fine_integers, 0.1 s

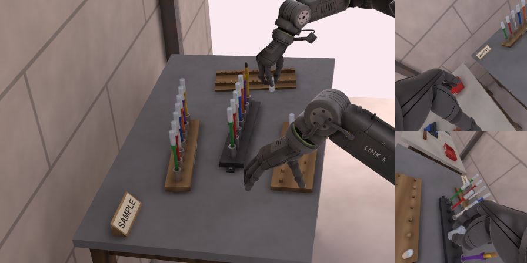R 459 -197 971, 2 1 -100, 66 75 2, 6, tips 13 28 104, 21 46 105, 5 48 105, -8 34 49, -18 34 45. L 363 437 1117, 0 0 -100, -100 0 0, 81, tips 13 10 103, 18 -89 104, 3 -90 105, -11 -90 102, -24 -88 86. Base. Camera 217 1435 1929, 23 -80 -56, -97 -22 -9
45901,-19685,97141,10998,29257,241,596,1266,2837,10386,2073,4589,10538,455,4797,10512,-804,3408,4922,-1781,3364,4464,36313,43673,111711,22202,-22205,-2,8060,1264,1037,10329,1773,-8906,10425,335,-8955,10524,-1055,-9011,10210,-2365,-8789,8573,0,0,0

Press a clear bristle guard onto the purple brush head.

50612,-22686,100644,10928,29193,392,0,1430,4513,9766,1811,3666,10156,441,3926,10109,-809,3461,4835,-1763,3409,4375,36340,43678,111703,22204,-22209,1,8060,1264,1037,10329,1773,-8906,10425,335,-8955,10524,-1055,-9011,10210,-2365,-8789,8573,-3,-5,0
